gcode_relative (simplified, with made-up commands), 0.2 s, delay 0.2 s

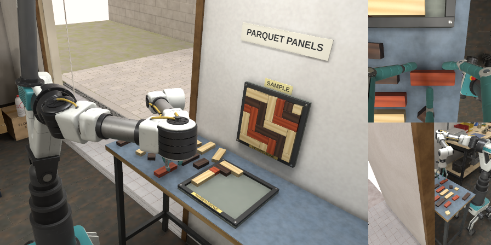R 449 -227 48, 0 1 -100, -94 35 0, 57, tips 0 -35 199, 30 17 199, -30 18 199. Base. Camera -162 -1114 797, 53 71 -46, 81 -58 5

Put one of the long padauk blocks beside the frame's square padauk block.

G91 G1 X-0.4 Y-0.1 Z-0.3 A0.0 B0.0 C0.0 S56.8
